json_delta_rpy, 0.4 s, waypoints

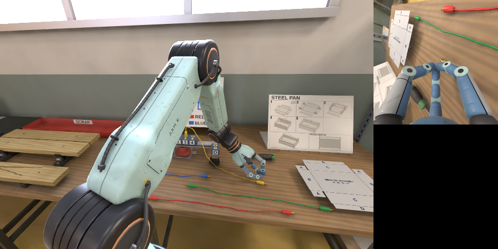R 420 -374 55, -17 -72 -67, 15 66 -74, 2, tips 0 -9 146, 8 5 146, -8 5 146. Base. Camera -146 -159 578, 87 14 -47, 14 -99 -3

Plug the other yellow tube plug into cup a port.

{"arm": {"position": {"x": -1.8, "y": 12.6, "z": -1.0}, "grip": 0.15, "thumb": {"thumb_x": 0.0, "thumb_y": -12.9, "thumb_z": 0.5}, "index": {"index_x": 10.7, "index_y": 6.9, "index_z": 0.9}, "middle": {"middle_x": -11.7, "middle_y": 6.9, "middle_z": 0.9}}}
